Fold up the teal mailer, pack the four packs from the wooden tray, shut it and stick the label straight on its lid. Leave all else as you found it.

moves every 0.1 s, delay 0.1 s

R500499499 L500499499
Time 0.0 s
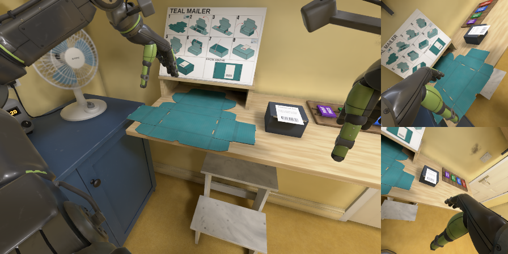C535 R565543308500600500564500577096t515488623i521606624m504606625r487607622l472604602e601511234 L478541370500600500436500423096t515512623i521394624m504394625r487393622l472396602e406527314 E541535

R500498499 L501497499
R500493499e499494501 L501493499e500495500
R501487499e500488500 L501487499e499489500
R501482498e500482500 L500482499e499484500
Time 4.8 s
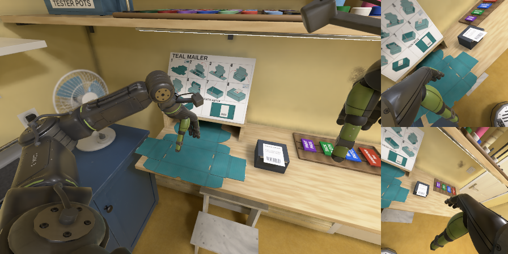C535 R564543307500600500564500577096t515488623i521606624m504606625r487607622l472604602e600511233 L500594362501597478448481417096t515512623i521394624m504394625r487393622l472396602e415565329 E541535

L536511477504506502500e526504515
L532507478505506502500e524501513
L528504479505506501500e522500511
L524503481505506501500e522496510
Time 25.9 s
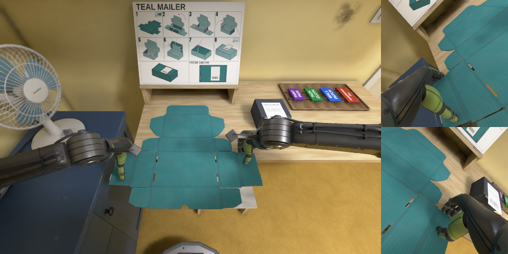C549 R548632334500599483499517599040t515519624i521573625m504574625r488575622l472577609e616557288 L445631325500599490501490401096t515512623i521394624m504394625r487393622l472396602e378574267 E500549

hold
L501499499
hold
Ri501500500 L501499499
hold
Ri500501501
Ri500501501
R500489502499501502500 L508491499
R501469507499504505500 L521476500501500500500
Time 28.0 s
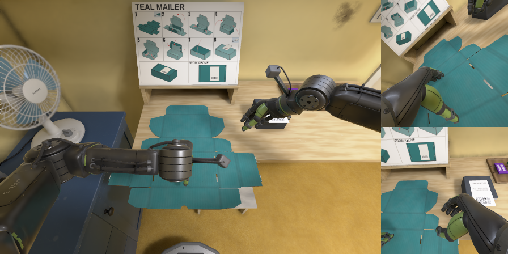C549 R546607350438577486526537589040t515519624i521574626m504574625r488575622l472577609e622553279 L496625320500600500502500400096t515512623i521394624m504393625r487393622l472396602e420589299 E500549

R499494509498511514500
R500495509498511514500
R500496509497511514500
R499496509497510514500
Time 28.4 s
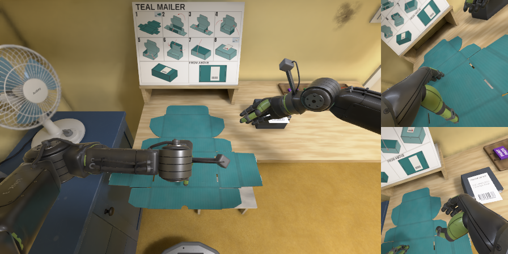C549 R546604355421562495531547582040t515519624i521574626m504574625r488575622l472577609e623555277 L496625320500600500501500400096t515512623i521394624m504393625r487393622l472396602e420589299 E500549

R499496509498510514500
R499496509498511514500e501503498
R499497508497511513500e500501500
R498498508497511513500
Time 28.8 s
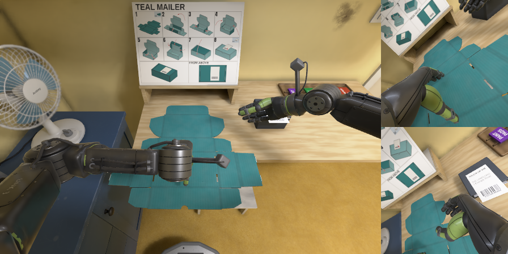C549 R545602360410543506533558575040t515519624i521574626m504574625r488575622l472577609e624557276 L496625320500600500501500400096t515512623i521394624m504393625r487393622l472396602e420589299 E500549

R498499508497511514500
R498499509498510514500
R498502508498510513500
R498504507498509512500
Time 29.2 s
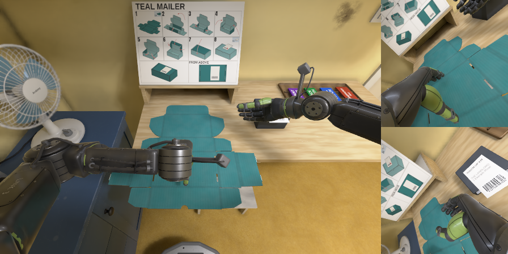C549 R544601365405524519531568567040t515519624i521574626m504574625r488575622l472577609e624559276 L496625320500600500501500400096t515512623i521394624m504393625r487393622l472396602e420589300 E500549

R498506505498507509500
R498508502499504506500
R498507500500502503500
R499503500500501501500
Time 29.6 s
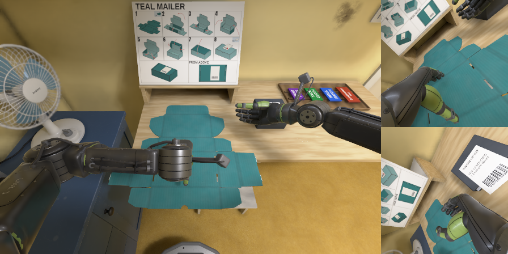C549 R544604367405513527528573562040t515519624i521574626m504574625r488575622l472577609e623562276 L496625320500600500501500400096t515512623i521394624m504393625r487393622l472396602e420589299 E500549

hold
hold
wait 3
R497498499 L498499500
hold
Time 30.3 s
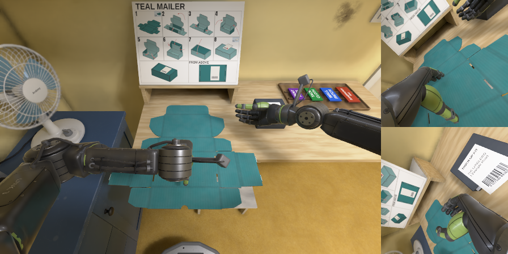C549 R544605367405513528528573562040t515519624i521574626m504574625r488575622l472577609e623563277 L496625320500600500501500400096t515512623i521394624m504393625r487393622l472396602e420589300 E500549

L498499499
hold
hold
L499506499
L499513499
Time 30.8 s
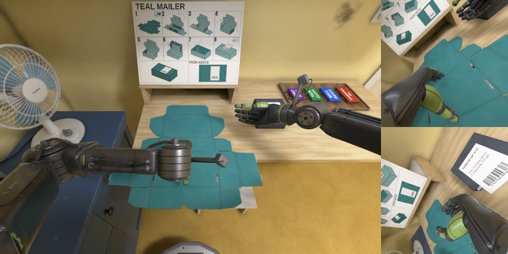C549 R544605367405513528528573562040t515519624i521574626m504574625r488575622l472577609e623563277 L495625320500600500501500400096t515512623i521394624m504393625r487393622l472396602e420589299 E500549

L498515499
L498514499502500500500
L498510498507500500500
L499506496512500500500
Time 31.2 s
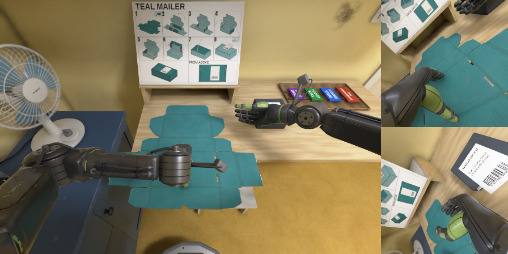C549 R544605367405513528528573562040t515519624i521574626m504574625r488575622l472577609e623563277 L495631321500600501501501400096t515512623i521394624m504393625r487393622l472396602e419591297 E500549

L499505496515500500500e502504498
L499505496516500500500
L499505497515500500500
L500506496515500500500
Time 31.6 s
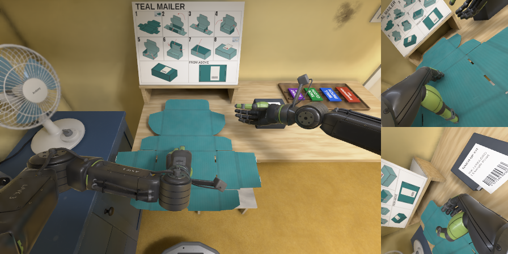C549 R544605367405513528528573562040t515519624i521574626m504574625r488575622l472577609e623563277 L495634320499598522501522402096t515512623i521394624m504393625r487393622l472396602e419594296 E500549

L499506497515500500500
L499506498515500499500
L499506498515500499500e506506497
L499506498515500500500
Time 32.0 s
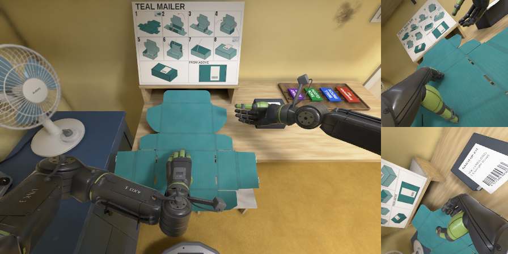C549 R544605367405513528528573562040t515519624i521574626m504574625r488575622l472577609e623563277 L495636320499590543501543410096t515512623i521394624m504393625r487393622l472396602e421598294 E500549

L499505499515500500500e505511492
L499505499514500500500e502515488
L499503499509500500500e501510491
hold
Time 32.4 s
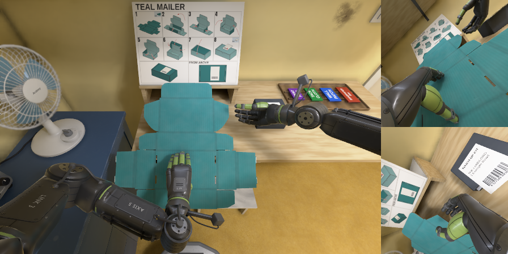C549 R544605367405513528528573562040t515519624i521574626m504574625r488575622l472577609e623563277 L495639321499578562501562422096t515512623i521394624m504393625r487393622l472396602e423603291 E500549

hold
hold
R487506503496498504500t500505500i500495499m500495500r500495500l500495500
R474512506493496508500
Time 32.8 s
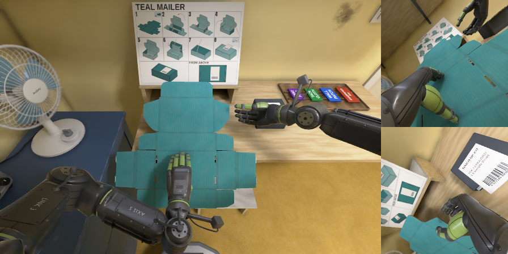C549 R543605368405512527527574562040t515519624i521574626m504574625r488575622l472577609e623563277 L495639321499577564501564423096t515512623i521394624m504393625r487393622l472396602e423604290 E500549

R467509505495494509500t500501500i500499500m500499500
R467503502499494508500t500506499i499496500m500499500
R470500500500495507500t500501500i500499500m500499500
R475499499500496506500t500506499i500497499m500497499
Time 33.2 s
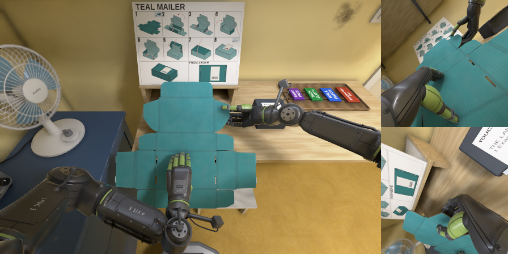C549 R529609369402501518512580558030t515525624i521569625m504571625r488570622l472572609e616571284 L495639321499577564501564423096t515512623i521394624m504393625r487393622l472396602e423604290 E500549

R481499499500497504500t500498500i500501500m499500500
R487499500501498503500t500499500m500500501
R492499499t500498501m500500501
R497499499500500500500t500499501
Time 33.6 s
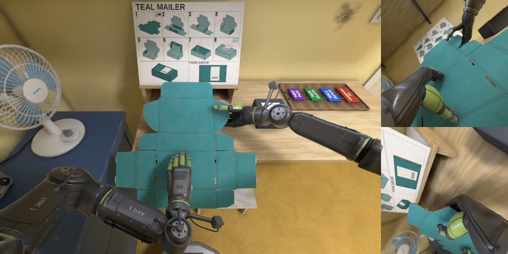C549 R522609369401495514504581559030t515525624i521569625m504570626r488570622l472572609e612577286 L495639321499577564501564423096t515512623i521394624m504393625r487393622l472396602e424604290 E500549

hold
hold
Rt500506500i500496500m500494500r500495500l500495500
hold
Rt500506499i500496500m500494499r500494500l500495500
